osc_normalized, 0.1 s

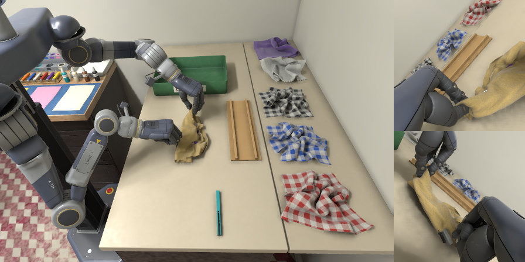R 466 -65 38, 39 9 -91, 90 18 40, 0, tips 21 44 80, 17 47 124, 6 44 74, -10 40 66, -22 39 60. L 527 73 63, 13 -5 -99, -93 34 -14, 0, tips 16 -37 125, 22 -50 126, 8 -51 126, -13 -47 122, -27 -49 109. Base. Camera 602 -637 641, -7 71 -70, 100 4 -7

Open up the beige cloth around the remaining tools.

[0.006, 0.001, -0.013, 0.000, 0.000, 0.000, 1.00, 0.000, 0.000, 0.000, 0.000, 0.000, 0.000, 0.000, 0.000, 0.000, 0.000, 0.000, 0.000, 0.000, 0.000, 0.000, 0.003, 0.007, -0.017, 0.000, 0.000, 0.000, 1.00, 0.000, 0.000, 0.000, 0.000, 0.000, 0.000, 0.000, 0.000, 0.000, 0.000, 0.000, 0.000, 0.000, 0.000, 0.000, 0.000, 0.000, 0.000]
